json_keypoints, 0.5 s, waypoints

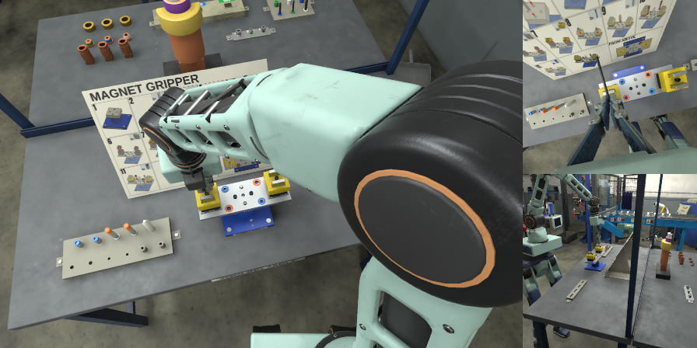R 383 274 194, 14 4 -99, 24 -97 0, 4. Base. Camera 87 145 824, 46 1 -89, 1 -100 0
{"arm": {"points": [366.6, 269.6, 313.2, 380.1, 285.5, 194.4, 385.8, 262.2, 194.4]}, "base": [0.0, 0.0, 0.000]}

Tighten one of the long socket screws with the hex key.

{"arm": {"points": [367.0, 269.9, 304.0, 381.0, 283.9, 185.2, 385.7, 264.5, 185.2]}}
